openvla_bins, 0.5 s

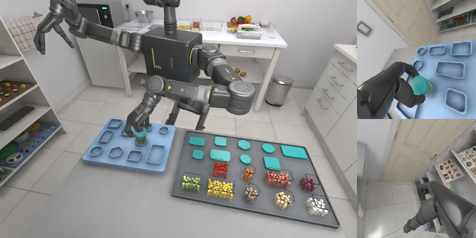R -533 -311 787, 0 76 65, -77 41 -48, 96, tips 15 -12 123, 21 106 124, 4 106 125, -13 107 122, -28 104 102. L -170 50 777, 0 76 65, 81 -38 44, 52, tips 15 -13 124, 23 -80 125, 6 -80 125, -10 -43 56, -22 -42 51. Base. Camera 644, 0 -76 -65

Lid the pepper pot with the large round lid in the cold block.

128 128 128 128 128 128 255 128 128 128 128 128 128 128 128 128 128 128 128 128 128 128 128 135 134 128 128 128 98 128 128 128 128 128 128 128 128 128 128 128 128 128 128 128 128 128 128
